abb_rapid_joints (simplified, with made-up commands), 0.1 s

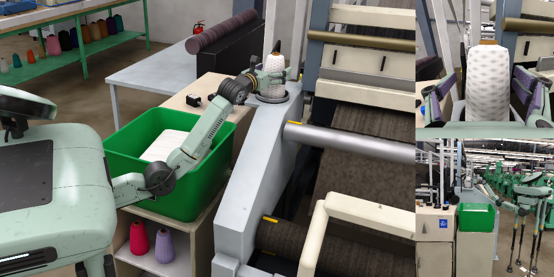R joints 93 93 -14 48 -137 49 -14, 383 -832 1273, 49 -87 3, -87 -49 0, 108. Torso joints 549. Camera -788 -176 1730, 82 -28 -49, -32 -95 0
MoveAbsJ [92.7,92.5,-13.8,47.7,-136.7,48.5,-14.4], v10, fine, tool0;
g_MoveTo 108.0;
Set_torso [549.4];

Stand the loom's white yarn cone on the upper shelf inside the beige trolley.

MoveAbsJ [92.7,92.6,-13.8,47.5,-136.6,48.5,-14.6], v10, fine, tool0;
g_MoveTo 67.9;
